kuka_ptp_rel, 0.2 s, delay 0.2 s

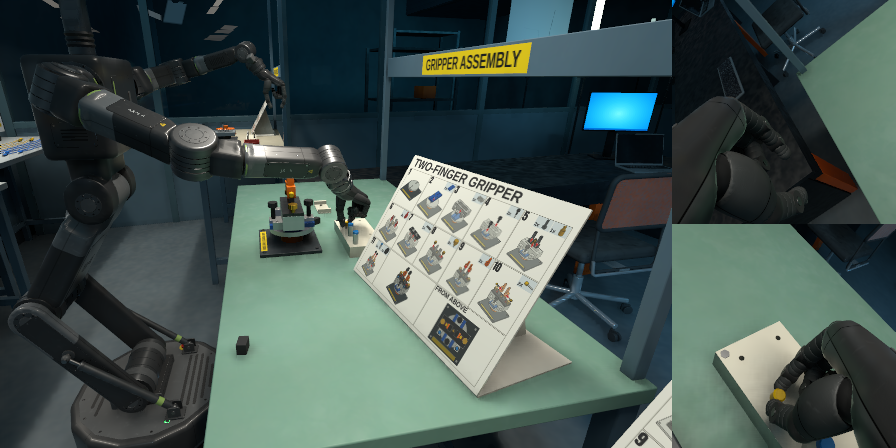R joints 65 26 -60 39 89 -54 -27, 653 -220 50, -10 18 -98, 87 49 0, 1, tips 15 36 124, 16 59 125, 6 44 72, -10 40 64, -21 39 58. L joints 114 72 -98 93 84 -69 23, 510 425 326, 0 1 -100, -100 0 0, 17, tips 15 -24 124, 16 -69 126, 7 -43 74, -10 -40 66, -21 -39 60. Torso joints 370. Base. Camera 422 -1213 429, 19 92 -35, 98 -20 0

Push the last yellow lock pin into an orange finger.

R: PTP_REL {A1 0.33, A2 0.51, A3 -0.07, A4 1.11, A5 -0.32, A6 -0.45, A7 1.00}
R: GRIP(0.0)
R: SET_middle({middle_x 0.0, middle_y 0.1, middle_z -1.5})
R: SET_ring({ring_x 0.1, ring_y -0.1, ring_z -1.7})
R: SET_little({little_x 0.3, little_y -0.1, little_z -1.1})
L: GRIP(16.7)
